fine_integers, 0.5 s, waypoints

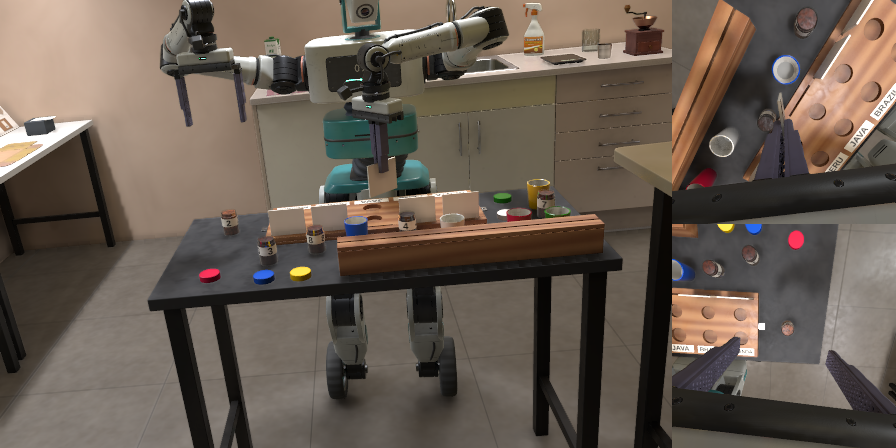R 401 -360 319, 0 0 -100, 0 -100 0, 128. L 460 45 183, -1 0 -100, -72 -70 0, 3. Base. Camera 1987 126 642, -92 -12 -36, -9 99 -10
40056,-35988,31934,-31411,0,2,12800,46001,4517,18330,28931,-12179,-72,281,0,0,0

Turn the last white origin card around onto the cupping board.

40054,-35975,31958,-31411,-2,-3,12800,43501,1670,12183,23722,-20621,43,0,-7,0,0
